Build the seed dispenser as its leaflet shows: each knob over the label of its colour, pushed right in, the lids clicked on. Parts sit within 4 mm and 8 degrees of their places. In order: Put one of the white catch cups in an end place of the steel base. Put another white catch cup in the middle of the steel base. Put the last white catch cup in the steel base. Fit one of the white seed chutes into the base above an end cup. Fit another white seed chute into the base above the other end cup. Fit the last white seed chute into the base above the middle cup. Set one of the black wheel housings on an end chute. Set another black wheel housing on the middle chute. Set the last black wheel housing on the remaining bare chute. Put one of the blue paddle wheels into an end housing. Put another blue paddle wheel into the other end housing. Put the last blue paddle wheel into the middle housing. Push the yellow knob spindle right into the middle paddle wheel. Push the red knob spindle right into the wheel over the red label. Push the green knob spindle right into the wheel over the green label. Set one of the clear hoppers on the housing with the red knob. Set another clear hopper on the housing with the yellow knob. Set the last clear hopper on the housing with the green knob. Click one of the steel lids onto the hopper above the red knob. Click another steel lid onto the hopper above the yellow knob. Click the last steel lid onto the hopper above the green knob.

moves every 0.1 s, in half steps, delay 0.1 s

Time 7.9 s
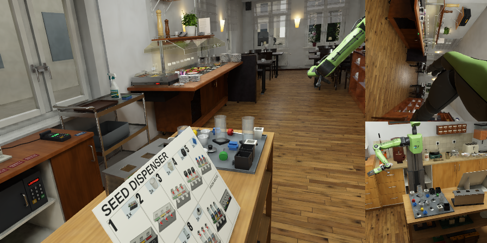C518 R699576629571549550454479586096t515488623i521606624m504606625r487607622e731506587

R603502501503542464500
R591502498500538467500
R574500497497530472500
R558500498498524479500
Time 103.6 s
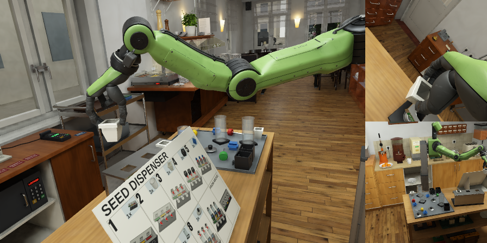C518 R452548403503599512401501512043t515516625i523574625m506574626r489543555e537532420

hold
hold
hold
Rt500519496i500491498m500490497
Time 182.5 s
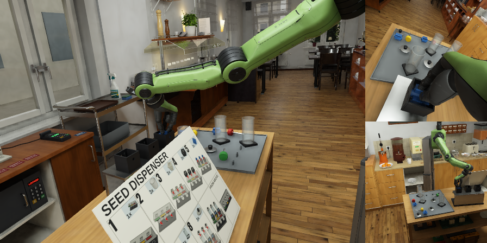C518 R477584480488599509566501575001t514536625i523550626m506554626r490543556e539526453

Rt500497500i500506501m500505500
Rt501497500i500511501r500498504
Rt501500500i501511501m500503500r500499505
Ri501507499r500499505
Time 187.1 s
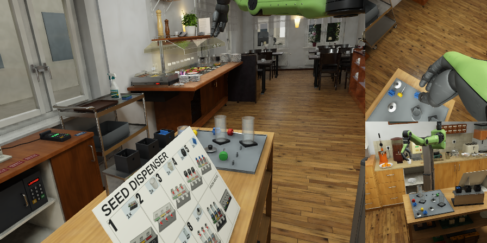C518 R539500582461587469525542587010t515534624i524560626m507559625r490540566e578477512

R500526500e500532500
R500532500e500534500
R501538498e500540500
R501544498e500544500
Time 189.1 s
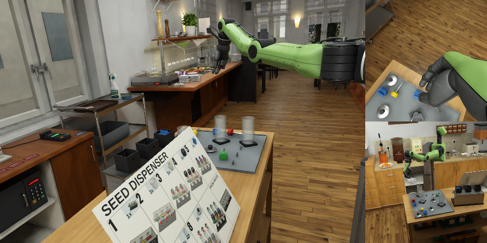C518 R538548582461587469525543587010t515534624i524560626m507559625r490540566e578525512

R501546498e500546500
R501548498e500546500
R501548498e500546500
R501548498e500546500
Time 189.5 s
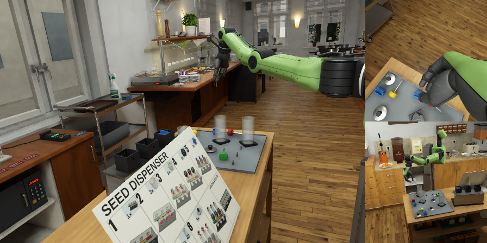C518 R538556582461587469525543587010t515534624i524560626m507559625r490540566e578532512

R501548498e500546500
R502548496e500546500
R501546498e500546500
R501548498e500546500
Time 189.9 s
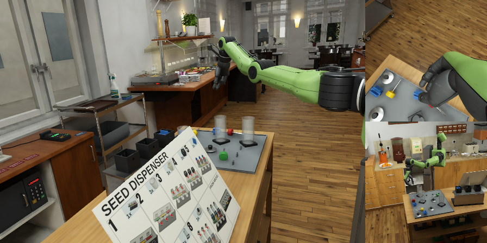C518 R538568582461587469525543587010t515534624i524560626m507559625r490540566e578545512

R501546498e500546500
R501546498e500546500
R501546498e500546500
R501548498e500546500
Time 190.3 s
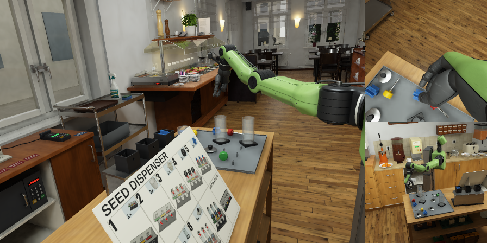C518 R538576582461587469525543587010t515534624i524560626m507559625r490540566e578552512

R501548498e500546500
R501546498e500546500
R501548498e500546500
R501548498e500546500
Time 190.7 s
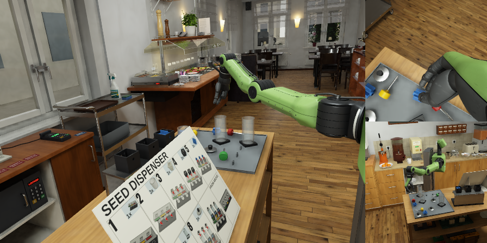C518 R538587582461587469525543587010t515534624i524560626m507559625r490540566e578565512

R501544498e500546500
R501536498e500546500
R501528498e500540500
R501522498e500528500
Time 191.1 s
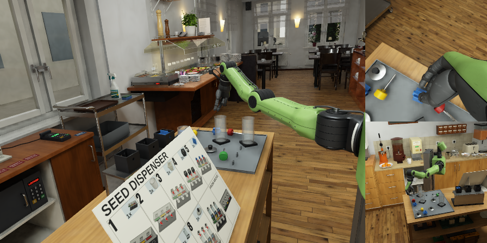C518 R539595582461587469525542587010t515534624i524560626m507559625r490540566e578572512

R501516498e500518500
R500510500
hold
hold
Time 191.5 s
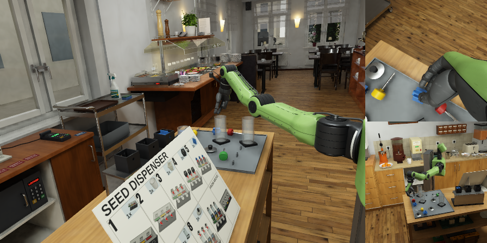C518 R539599582461587469525542587010t515534624i524560626m507559625r490540566e578577512

hold
R500524504498498499500t500499500m500501500
R501550512496498500500
R502570514494498499500
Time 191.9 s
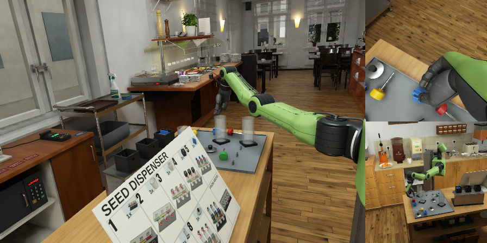C518 R539604583461586468525544587011t515534624i524560626m507560625r490540566e578577512

R504574511494498499500
R503560503495498498500
R503542499496500498500
R500530496496500498500
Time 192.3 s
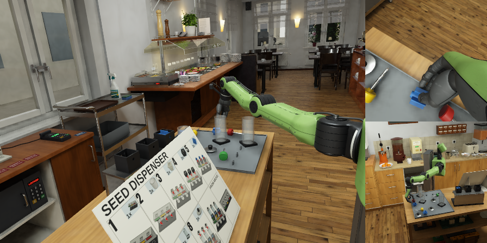C518 R539616584463585463524547585011t515534624i524560626m507560625r490540566e579577513

R498522495496500498500
R497520492496498498500
R498516490496498498500
R497510492
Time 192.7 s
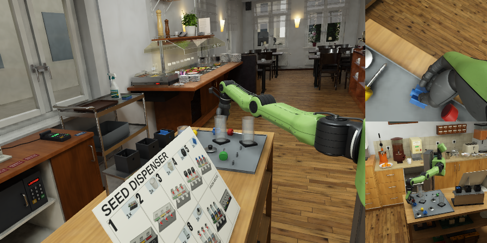C518 R539620583464584460524549584011t515533624i524560626m507560625r490540566e579577513

R499504497498500499500
R499502497
hold
R498502499t500504500i500494500m500497501
Rt500505500
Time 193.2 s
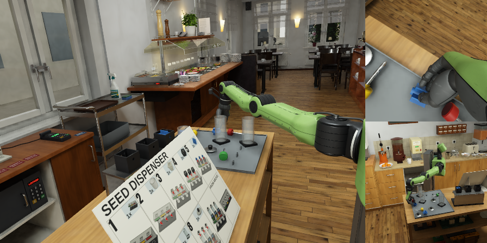C518 R539621582464584460524550583010t515534624i524560626m507559625r490540566e579577513

Ri499493500m500496501
Rt500505500i499495499m500495500
R500498500t500503500i500497499m500495500
R500488500502500501500t500505498i499496499m499498499r500500499
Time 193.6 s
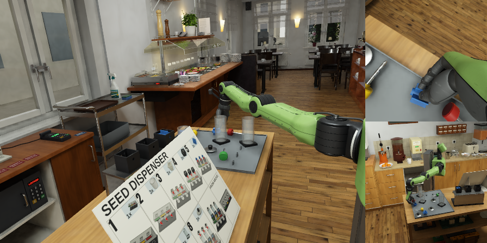C518 R539621582464584459524550583000t515538625i524553626m507553626r490540566e579577513

R500474500t501511495i499495498m499497497r500500497
R501456498504502502500t501515494i498492497m499495496
R501440498505502502500i498493497r500500497
R501428498508502502500i498493497m500494497r500500497
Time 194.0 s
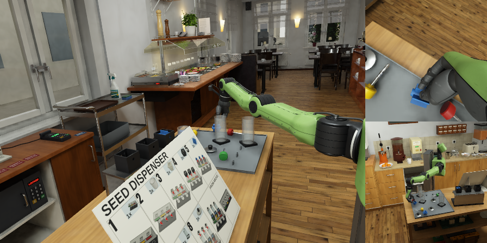C518 R538613582463585462524548584000t515539624i524552626m506553625r490540563e579577513

R502426496510502502500
R502436496509502504500r500500497
R502452496507502503500
R501474498r500501497
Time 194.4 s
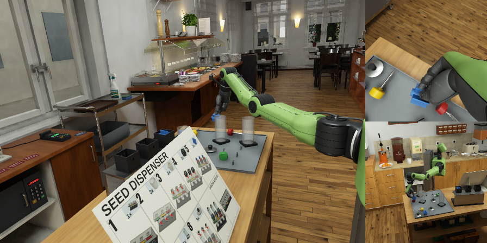C518 R539601582461586468525543587000t515539624i524552625m507553625r490540560e578577512

R500490500502500501500
R500500500
Rr500501498
R501500498
R501494498
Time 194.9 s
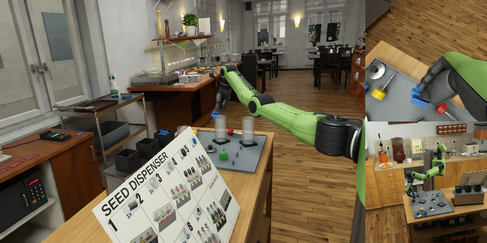C518 R539599582460587469525542587000t515539624i524552625m507553625r490541557e578577512

R500486500e500486500
R500476500e500474500
R500466500e500462500
R501456498e500460500
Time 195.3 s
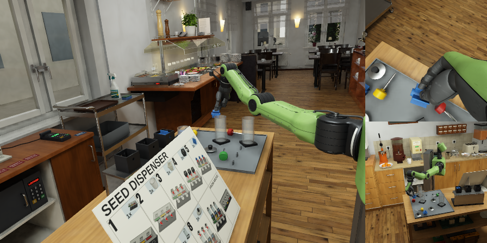C518 R539596582460587469525542587000t515539624i524552625m507553625r490542556e578574512

R500448500e500456500
R500444500e500454500
R500446500e500454500
R500448500e500454500
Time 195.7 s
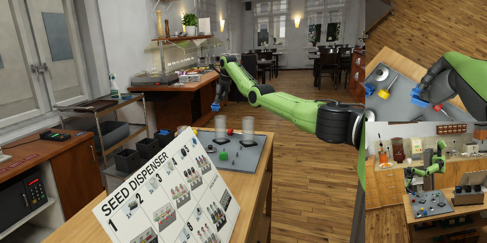C518 R539586582460587470525542587000t515539624i524552625m507553625r490542556e578565512

R499452502e500454500
R499450502e500454500
R499450502e500454500
R500452500t503514496r500501500e500454500
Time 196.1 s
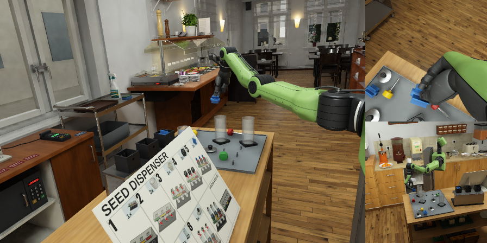C518 R539574582460587470525542587000t515539624i524552625m507553625r490542556e578552512

R500452500e500454500
R499452502e500454500
R499452502e500454500
R500450500e500454500
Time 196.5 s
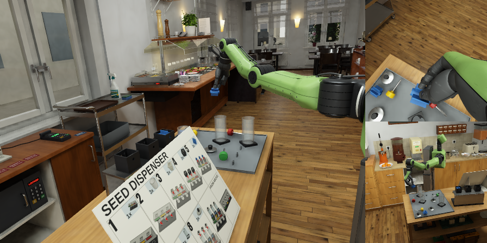C518 R539566582460587470525542587000t516540624i524553626m507554625r490543556e578545512

R500452500e500454500
R502452501e500454500
R501452503e500454500
R499450502e500454500
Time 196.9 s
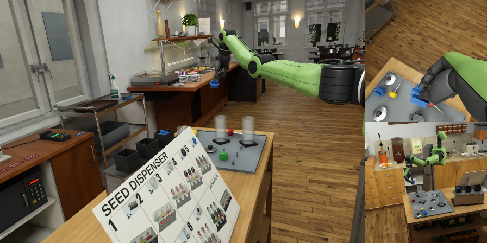C518 R539556582460587470525542587000t516540624i524553626m507554625r490543556e578535512

R500452500e500454500
R500452500e500454500
R500454500e500454500
R499462502e500454500
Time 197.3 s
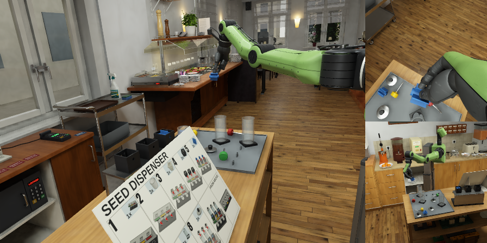C518 R539546582460587470525542587000t516540624i524553626m507554625r490543556e578525512

R500472500e500464500
R500482500e500480500
hold
hold
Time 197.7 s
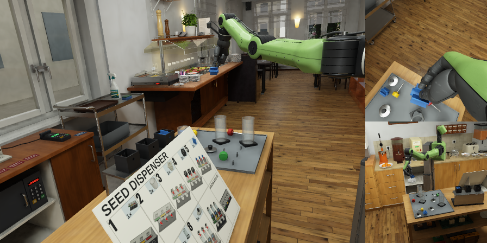C518 R539540582460587469525542587000t516540624i524553626m507554625r490543556e578517512

hold
B500500504
B500500514
B500500529
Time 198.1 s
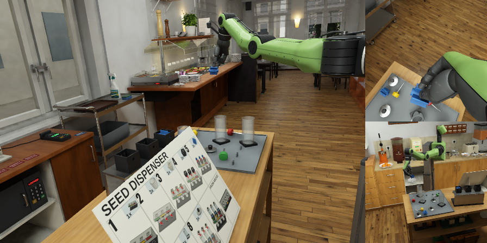C518 R538539581461586469524542587000t516540624i524553626m507554625r490543556e577517511

R497498497 B500500544
R494498495 B500500556
B500500566
B500500572
